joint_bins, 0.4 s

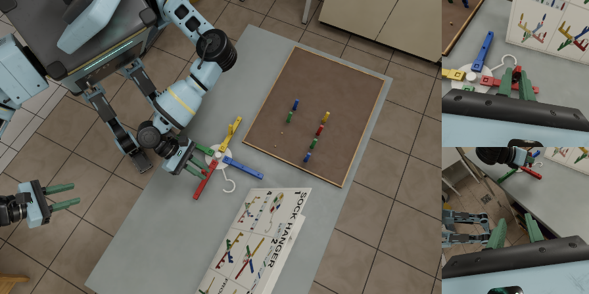R joints 61 64 -5 107 -61 88 -49, 458 -314 171, 11 81 -58, 99 -13 0, 37. L joints 129 3 -110 93 -133 95 120, 606 22 73, 75 33 -57, 42 -91 2, 14. Torso joints 345. Base. Camera 919 -109 1058, -33 21 -92, 61 79 -4

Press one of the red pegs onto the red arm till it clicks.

128 128 128 128 128 128 128 86 126 128 126 128 126 128 130 1 128 128 128 128
